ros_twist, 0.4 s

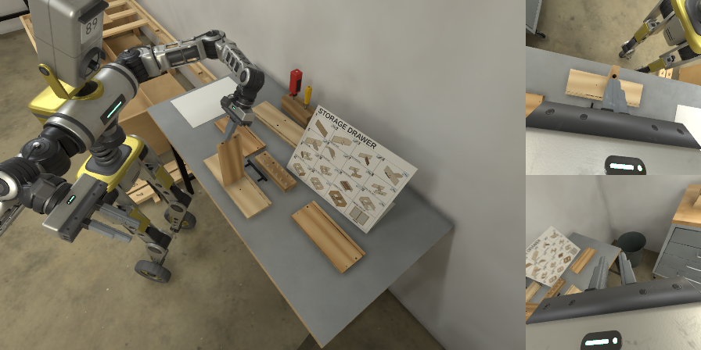R 436 -380 500, 89 0 -46, 0 -100 0, 20. L 437 92 286, -32 -41 -85, -79 62 0, 0. Base. Camera 745 -547 1001, -16 57 -80, 96 27 0

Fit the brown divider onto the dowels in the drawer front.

right_twist: {linear: {x: 0.000, y: 0.000, z: 0.000}, angular: {x: 0.00, y: 0.00, z: 0.00}}
right_gripper: {position: 0.020}
left_twist: {linear: {x: 0.001, y: -0.002, z: -0.056}, angular: {x: 0.00, y: 0.00, z: 0.00}}
left_gripper: {position: 0.000}
cmd_vel: {linear: {x: 0.000, y: 0.000}, angular: {z: 0.000}}
